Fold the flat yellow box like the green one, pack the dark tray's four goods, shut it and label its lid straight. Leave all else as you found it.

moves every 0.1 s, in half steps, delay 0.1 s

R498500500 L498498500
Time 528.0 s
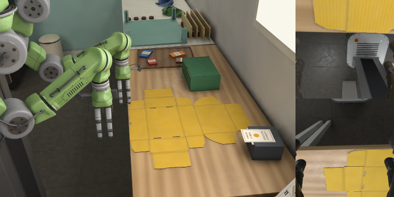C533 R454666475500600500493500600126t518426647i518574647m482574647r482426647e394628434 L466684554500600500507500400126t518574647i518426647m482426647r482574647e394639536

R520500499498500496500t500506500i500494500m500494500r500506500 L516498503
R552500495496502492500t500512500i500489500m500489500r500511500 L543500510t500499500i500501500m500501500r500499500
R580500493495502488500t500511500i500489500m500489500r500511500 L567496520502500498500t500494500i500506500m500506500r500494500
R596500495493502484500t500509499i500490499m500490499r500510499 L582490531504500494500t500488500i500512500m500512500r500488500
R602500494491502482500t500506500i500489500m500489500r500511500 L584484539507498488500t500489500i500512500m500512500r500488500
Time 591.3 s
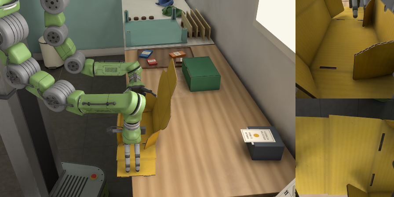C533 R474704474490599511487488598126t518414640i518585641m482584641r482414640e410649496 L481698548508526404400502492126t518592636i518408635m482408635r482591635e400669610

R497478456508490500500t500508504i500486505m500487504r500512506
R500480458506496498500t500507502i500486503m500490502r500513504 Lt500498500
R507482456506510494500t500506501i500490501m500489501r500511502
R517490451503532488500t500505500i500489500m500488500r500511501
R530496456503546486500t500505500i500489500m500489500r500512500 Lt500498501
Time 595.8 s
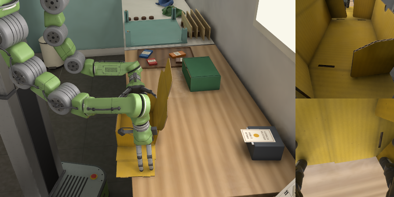C533 R490702472509598515504485599126t518422644i518577646m482566649r482427647e414650494 L481698548508526404400502492126t519591635i518410636m482411637r482588637e400669610

R495518514506496500500t500498498i500506497m500522490r500491496 Li500501501
R495518514506496500500t500505503i500501500m500514494r500498500
R495518514t500502500i500505496m500515491r500495496 Lt500499501i500504502m500502501r500499501
R495518514506498500500t500510505i500500499m500505497r500501500 Li500503502m500501501
R495518514506498500500t500507502i500506496m500507494r500496496 Li500502501
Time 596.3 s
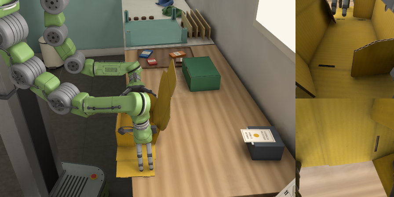C533 R490703475509599514502486599126t519414640i518580644m482586641r482419643e414651495 L481698548508526404400502492126t519591635i518409635m482411637r482588637e400669610

R495518514506498500500t500512506i500502499m500501498r500499499 Lm500499500r500501500
R495518516506498500500t500508503i500507495m500505495r500494495 Lm500499499r500501499
R495518518t500510505i500505497m500503497 Lt500499500
R495518518t499505501i500510493m500508493r500490492 Lt499500500i500502501
R497514514508500500500t499510504i500505496m500504496r500494495
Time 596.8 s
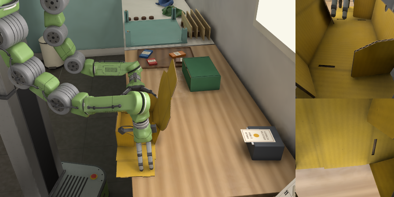C533 R490705477509599511500489599126t519407635i518586639m482592635r482412638e413653497 L481698548508526404400502492126t519591635i518408635m482411637r482588637e400669610

R496510506t500507502i500507495m500508494r500490493
R496506500i500505497r500491494 Lt501499501r500501500
Rt500507504m500509493r500490493
R496506502508500500500t500507505r500497498
R496508502m500507494r500499499
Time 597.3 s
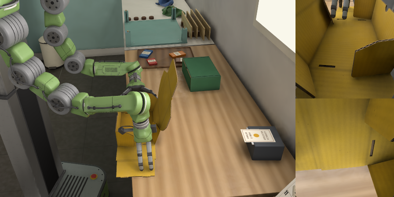C533 R490706478509599512500488599126t518405631i518596633m482595633r482404633e413653497 L481698548508526404400502492126t519592635i518408635m482411637r482589637e400669610

Rt500508506r500500499
R496506500t500506505i500496502m500499500r500504502
R496506496t500504503i500493505m500493505r500507505
R498504492508502500500t500511506i500483509m500482509r500516508
R497502490t500517509i500475511m500473512r500525511
R495502490508500500500t500517509i500476509m500475510r500525509
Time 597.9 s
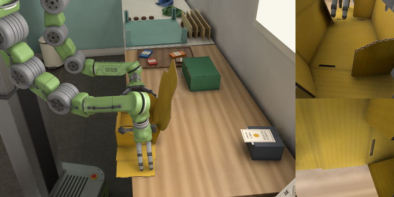C533 R490705477509599512501488599126t518407633i518589637m482589637r482411637e413653497 L481698548508526404400502492126t519592635i518408635m482411637r482589637e400669610

R496504494510500501500t500515508i500483506m500482506r500521508
R496506496t500521511i500484506m500484506r500522509
R496508498510502501500t500514508i500496503m500497503r500511506
R496508498i500501501m500502501r500508504
R496508498t500506503i500509498m500510498r500500501
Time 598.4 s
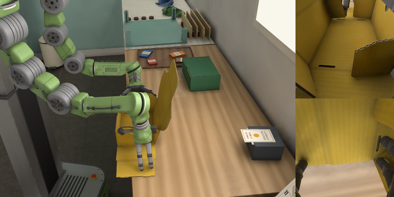C533 R490703474509599513502487599125t518419642i518560649m482560649r482430646e414651495 L481698548508526404400502492126t519592635i518408635m482411637r482589637e400669610

R496508496512502499500t500505503i500512497m500513497r500495499
R496506494t500503502i500512497m500514496r500492498
R495498486t500512503i500496499m500499498r500504499
R493482474t500517502i500488500m500491499r500512500 Lt499500500
R488460469506496500500t500517501i500487500m500489499r500513500
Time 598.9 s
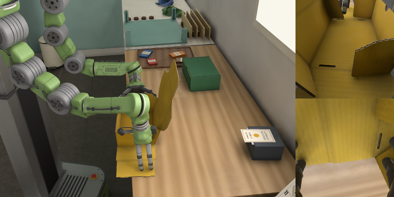C533 R490701472509598516503484599125t518428646i518569647m482567647r482431647e414650492 L481698548508526404400502492126t519592635i518408635m482411637r482589637e400669610

R485442475502484498500t500511500i500488500m500489500r500512500
R479440489498470498500t500506500i500488500m500489500r500512500
R478442503496458498500t500504500i500488500m500488500r500512500
R479448515494450498500t500504500i500488500m500488500r500512500e498464508 Le502502500
R481458525492448498500t500506500i500489500m500489500r500511500 Lt501499501
